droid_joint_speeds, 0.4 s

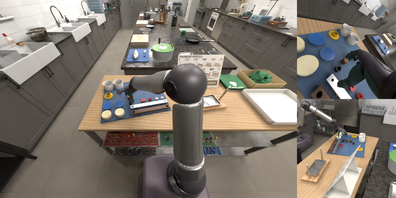R joints -22 28 9 96 -4 19 -2, 544 296 948, 0 0 -100, 83 56 0, 84, tips 15 -3 124, 24 96 125, 6 96 125, -10 40 66, -21 39 60. Torso joints 626. Base. Head 0 48. Camera 21 155 1510, 67 0 -74, 0 -100 0

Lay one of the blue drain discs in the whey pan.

[-0.37, 0.34, -0.14, -0.32, -0.11, -0.02, 0.22, 0.12, 0.000, 0.000, 0.000, 0.000, 0.000, 0.000, 0.000, 0.000, 0.000, 0.000, 0.000, 0.000, 0.000, 0.000, 0.000, 0.000, 0.000, 0.000, 0.000, 0.00, 0.00]
